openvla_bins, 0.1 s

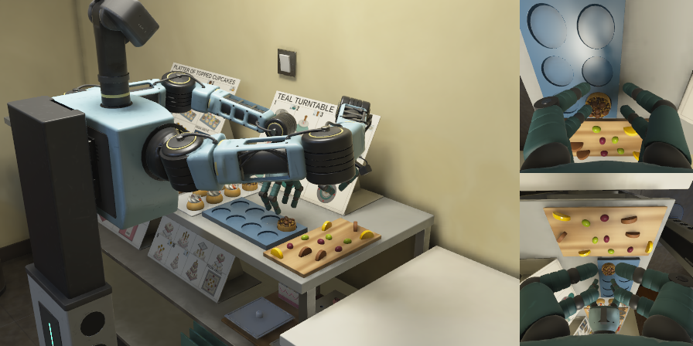R 171 44 1513, -17 81 55, -75 26 -61, 18, tips 19 -17 109, 19 17 109, -19 17 109, -19 -17 109. L 59 86 1683, 2 93 38, 75 -26 61, 43, tips 19 30 131, 19 -29 131, -19 -29 131, -19 29 131. Base. Camera 774, -1 -93 -37

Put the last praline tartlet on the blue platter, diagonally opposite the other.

128 128 128 128 128 128 43 128 128 128 128 128 128 128 128 128 128 128 128 120 120 148 128 128 128 99 128 128 128 128 128 128 128 128 128 128 128 128 128 128 128
